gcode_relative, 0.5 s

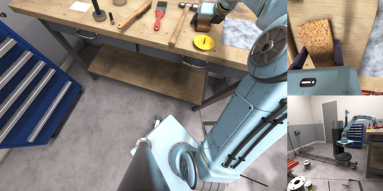R 548 409 915, 31 29 -91, 68 -73 -1, 72. Base. Camera -24 227 1250, 24 27 -93, 76 -65 0

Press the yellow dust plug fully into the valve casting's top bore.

G91 G1 X-16.4 Y-14.2 Z55.3 A-0.1 B-0.1 C-1.4 S67.9
